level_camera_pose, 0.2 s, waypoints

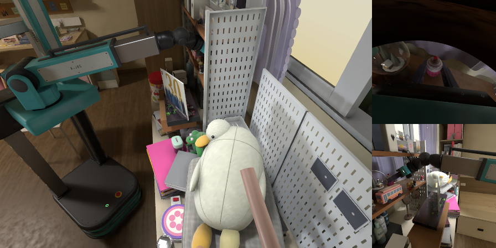R 181 407 970, 80 48 37, 42 0 -91, 44. Camera 1565, -3 66 75, 100 4 0
R545602492580548537542500409044

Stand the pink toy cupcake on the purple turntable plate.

R538598483581548535540500408034
